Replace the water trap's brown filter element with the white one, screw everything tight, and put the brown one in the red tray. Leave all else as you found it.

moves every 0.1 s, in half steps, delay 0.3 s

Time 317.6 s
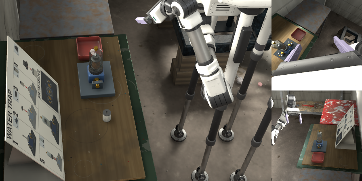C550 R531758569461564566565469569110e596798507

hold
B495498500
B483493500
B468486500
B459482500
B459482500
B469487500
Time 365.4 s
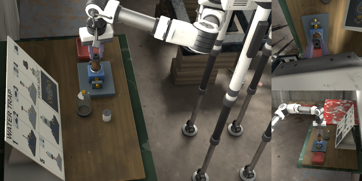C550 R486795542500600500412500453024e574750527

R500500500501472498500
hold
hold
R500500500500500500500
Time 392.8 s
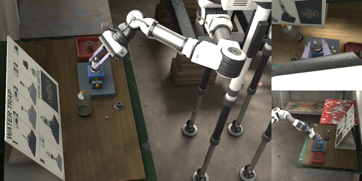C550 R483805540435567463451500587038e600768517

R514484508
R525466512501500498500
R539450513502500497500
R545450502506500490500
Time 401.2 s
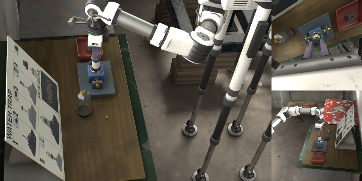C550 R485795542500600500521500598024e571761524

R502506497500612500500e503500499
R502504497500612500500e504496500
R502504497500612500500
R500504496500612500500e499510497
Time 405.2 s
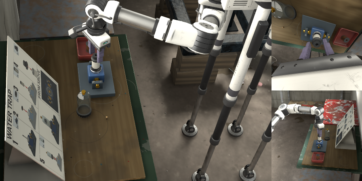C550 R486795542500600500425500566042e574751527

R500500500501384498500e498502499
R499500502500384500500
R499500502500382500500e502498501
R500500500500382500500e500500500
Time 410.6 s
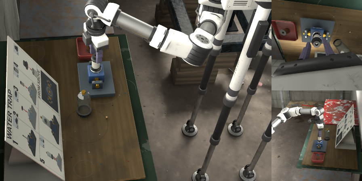C550 R486795542500600500564500423042e571760524

R500498500500382500500
R500500500500384500500
R500500500500384500500e506482506
R500500500500382500500e505492503
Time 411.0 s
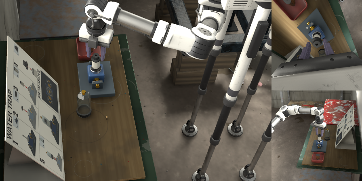C550 R486795542500600500599500485042e573755525

R500500500500382500500e502496501
R500500500500382500500e501504498
R500498500500382500500
R500500500500382500500e499508497
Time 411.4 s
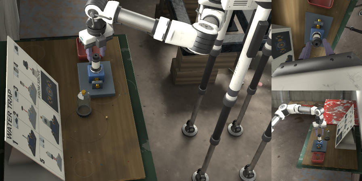C550 R486795542500600500571500570042e574751527

R500498500500384500500
R500500500500384500500e499506497
R500500500500382500500e500500500
R499500502500382500500
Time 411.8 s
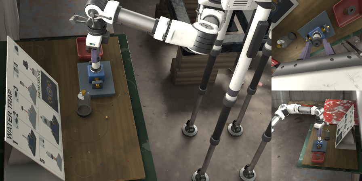C550 R486795542500600500497500600042e574752527

R500500500500382500500e500498500
R500498500500382500500
R500502500500382500500e498504499
R500500500501382498500e497502501
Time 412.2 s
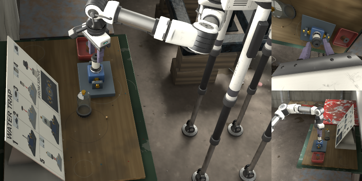C550 R485795542500600500424500565042e574751527

R500500500501384498500e500502500
R500498500500384500500e498502499
R502500501498382499500
R500500500500382500500
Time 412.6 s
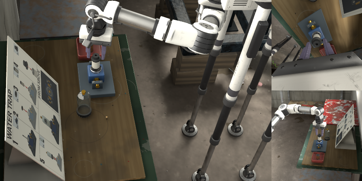C550 R485795542500600500401500488042e574751527

R500500500500390500471
R500500500500424500500
R500500500500464500500e499496502
hold
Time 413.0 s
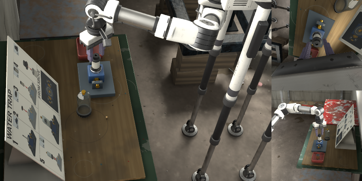C550 R486795542500600500440500420042e575747529

hold
hold
hold
hold
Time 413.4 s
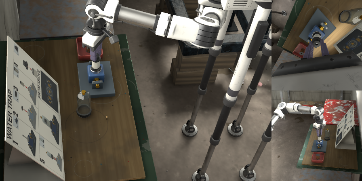C550 R486795542500600500453500411024e575746529

R500500500500546500500
R500500500500592500500
R500500500500616500500
R500500500500616500500
R500500500500618500500
R500500500500618500500
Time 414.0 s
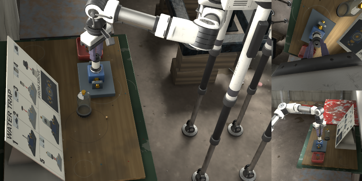C550 R486795542500600500422500437023e574750527

R500500500500618500500
R500500500500618500500
R500500500500618500500
R500500500500618500500
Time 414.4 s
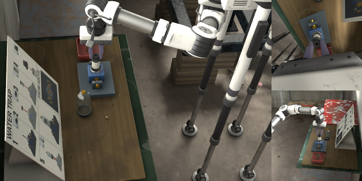C550 R486795542500600500401500515023e572756525

R500500500502618501500e499510497
R500500500502618501500
R500500500502618501500
R500500500502618501500e502494501
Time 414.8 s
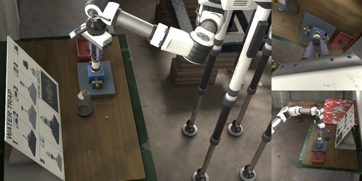C550 R486795542500600500444501583023e571760524

R500500500502618501500
R500500500502618501500
R500500500500618500500e502496501
R500500500500618500500
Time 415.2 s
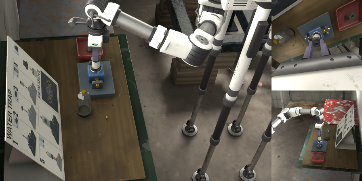C550 R486795542500600500523500597023e571760524

R500500500500618500500
R500500500500618500500e502496501
R500500500502618501500
R500500500502618501500e498504499
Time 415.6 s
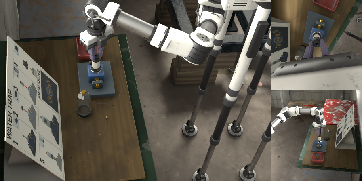C550 R486795542500600500587500549023e571762524

R500500500500618500500e502496501
R500500500500618500500e501490503
R500500500500618500500
R500500500500618500500e502496501
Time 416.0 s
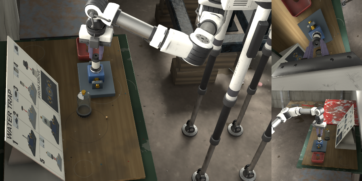C550 R486795542500600500598500478023e571761524

R500500500500618500500
R500500500500610500518
R500500500502572501500
hold
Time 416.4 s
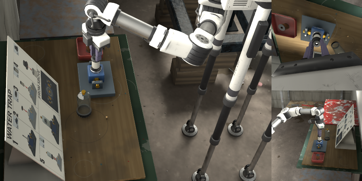C550 R485795542501600500541500409023e571760524

R500500500500504500500
R500500500500492500500
R500500500500454500500e505484503
R500500500500412500500
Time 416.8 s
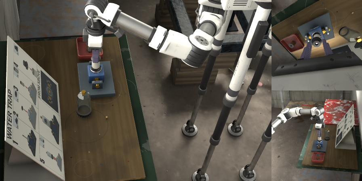C550 R486795542500600500500500400041e571763523

R502500501498390499500
R500500500500386500500
R500500500500384500500
R500500500500384500500
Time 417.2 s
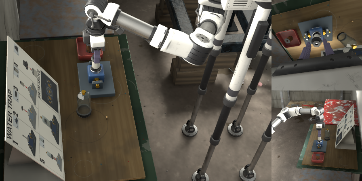C550 R485795542500600500539500408041e572759524

R500500500500384500500e509466512
R500500500500384500500
R500500500500384500500e502490504
R500500500500384500500
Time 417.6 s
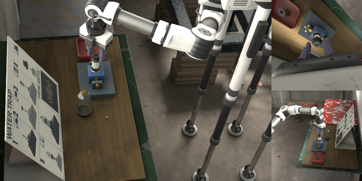C550 R486795542500600500594500465041e573753526

R500500500502384501500e499504497
R500498500500384500500e501504498
R500500500500384500500
R500500500500384500500e498502499
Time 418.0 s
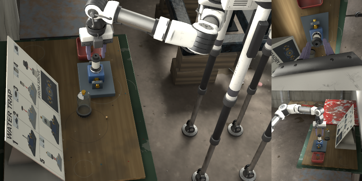C550 R485796542500600500590500544041e574751527

R500500500500384500500
R500502500500386500500e498510496
R500500500500384500500
R500500500500384500500e499506497
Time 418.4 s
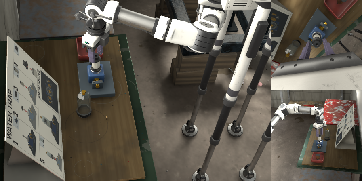C550 R486795542500600500529500596041e574751527

R500498500500384500500e498502499
R500500500500384500500e500502500
R500500500500384500500e498504499
R500500500500392500471
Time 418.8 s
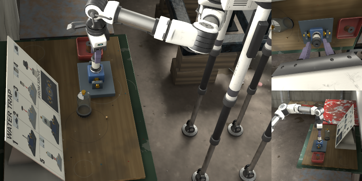C550 R486795542500600500451500587041e574752527

R500500500500426500500
R500500500500466500500
R502500501500490500500
hold
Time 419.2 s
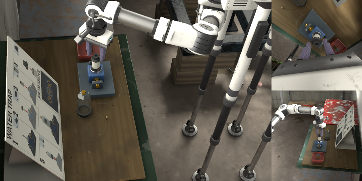C550 R485795542500600500406500535041e574752527

hold
hold
hold
R500500500500546500500
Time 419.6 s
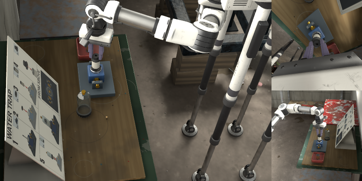C550 R486795542500600500402500520024e574750527

R500500500500592500500
R500500500500616500500
R500500500500616500500
R500500500500618500500
R500500500500618500500
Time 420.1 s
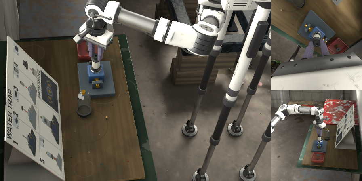C550 R486795542500600500424500565024e573754526

R500502500500618500500
R500502500500616500500
R500502500500616500500e498504499
R500502500500618500500
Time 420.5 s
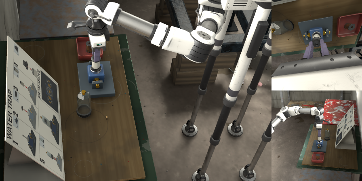C550 R486795542500600500486500599024e572758524

R500502500500618500500e498504499
R500502500500618500500e502496501
R500502500500618500500
R500502500500618500500e501504498
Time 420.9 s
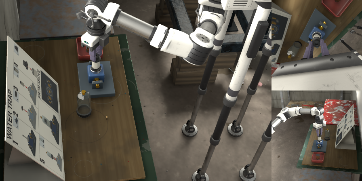C550 R486795542500600500571500570024e571761524

R500502500502616501500e504494500
R500502500502618501500
R500500500500618500500e498506499
R500500500500612500500e501492503
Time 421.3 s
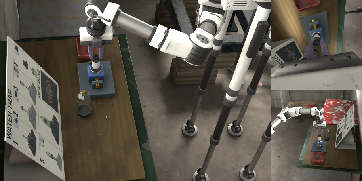C550 R486795542500600500600500496024e571760524

R500500500500574500500
R502500501500532500500
R500500500
hold
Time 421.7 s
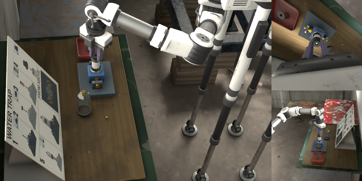C550 R486796542501600500576500435024e571760524

R500500500500500500517
hold
hold
hold
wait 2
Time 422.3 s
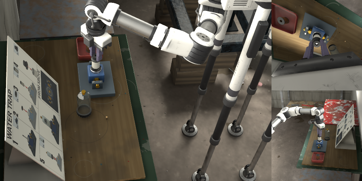C550 R486796542501600500572500430023e572760524

R500498500500498500500
R501486498500484500500
R500472493500470500507
R494466471500460500500
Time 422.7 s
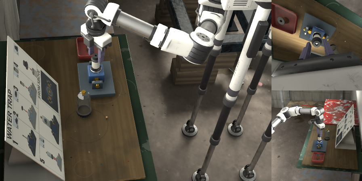C550 R486796542501600500572500431041e572760524

R486474444500458500515
R480490417500458500500
R478504402500460500524
R477510395500460500500
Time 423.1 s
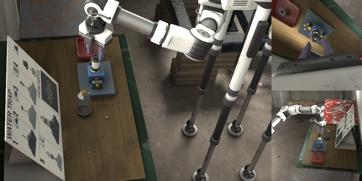C550 R485790538500600500585500447041e571757525

R476514397498458499506
R478518409498458499500
R484520424497460501500
R489522447497460501500
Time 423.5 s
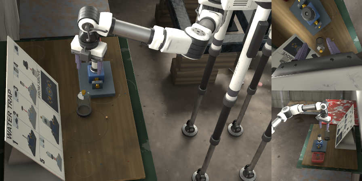C550 R480791516501600501597500478071e566757527

R493522468497462501500
R495516488499474502500
hold
R500502500
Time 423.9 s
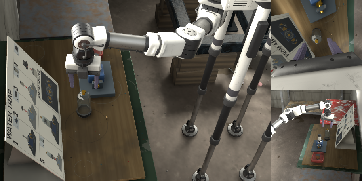C550 R477795504501600500600499506071e561760529

hold
hold
hold
R500512500
R500528500500500500497
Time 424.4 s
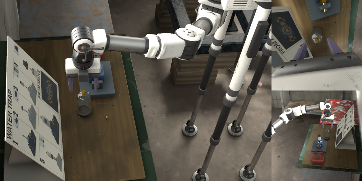C550 R477796504500600500599500511070e562760528

R500550500
R500562500
R499564502
R499556502
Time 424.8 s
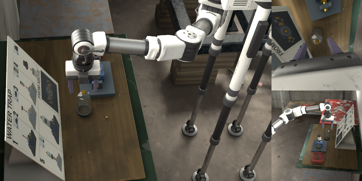C550 R477801504500600500599500510070e563762527

R502542501
R501530498
R500514500
hold
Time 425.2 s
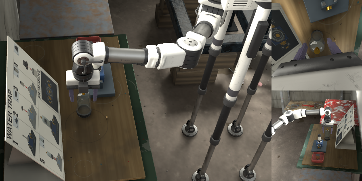C550 R477812504500600500599500510067e564767525

hold
R500500500500500500469
hold
hold
hold
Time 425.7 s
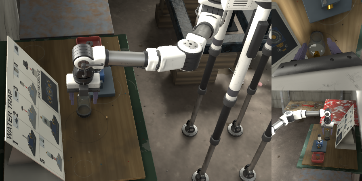C550 R477815504500600500599500511067e565769524

hold
hold
hold
hold
hold
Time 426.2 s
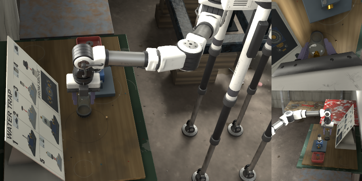C550 R477815504500600500599500511049e565769524

hold
R500486500500484500500
R500468500501468498500
R501444503500460500500
R500426504500460500500
R504408509500458500500
R503400518500458500500
